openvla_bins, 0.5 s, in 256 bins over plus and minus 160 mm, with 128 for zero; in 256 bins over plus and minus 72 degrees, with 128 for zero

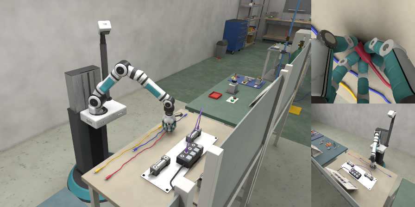R 105 203 1760, 3 84 54, -62 44 -65, 28, tips 0 -27 147, 15 -5 148, 13 17 147, -10 14 147, -13 -4 148. Base. Camera 1009, 3 -89 -46

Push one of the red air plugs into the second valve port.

128 116 122 131 129 126 4 128 144 120 109 134 112 113 109 113 142 109 113 148 134 112 128 128 128
